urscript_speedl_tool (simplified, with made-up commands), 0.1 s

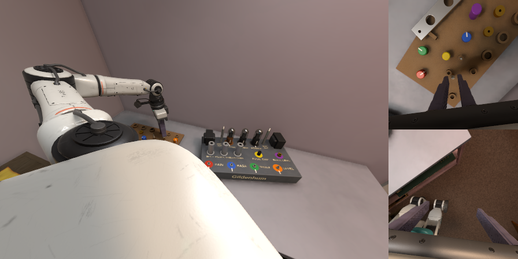R 352 245 -193, 0 100 0, 47 0 -88, 128. L -173 479 542, 0 100 0, -45 0 89, 24. Base. Head 62 40. Camera 1337, 0 64 77, 100 0 0

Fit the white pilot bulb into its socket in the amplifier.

right: speedl(in_tool([0.000, 0.000, 0.000, 0.00, 0.00, 0.00]), a=5)
right: rq_move(0)
left: speedl(in_tool([-0.007, 0.000, 0.075, 0.00, 0.00, 0.00]), a=5)
left: rq_move(208)
set_base([0.000, 0.000, 0.00])
set_head([0.00, 0.00])
